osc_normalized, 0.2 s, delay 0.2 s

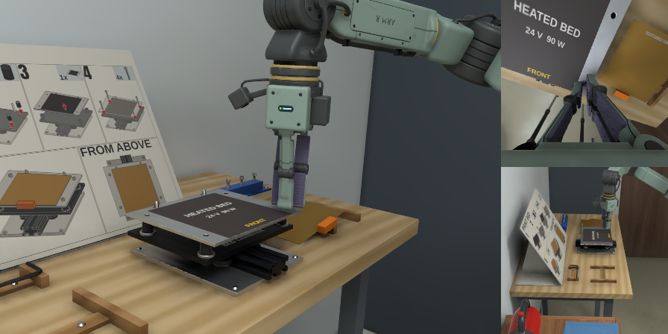R 452 424 83, 0 0 -100, 87 -50 0, 7. Base. Camera -159 628 259, 95 -24 -21, -23 -97 5

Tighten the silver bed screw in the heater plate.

[-0.002, 0.017, 0.000, 0.002, -0.003, -0.716, 1.00, 0.000, 0.000, 0.000]
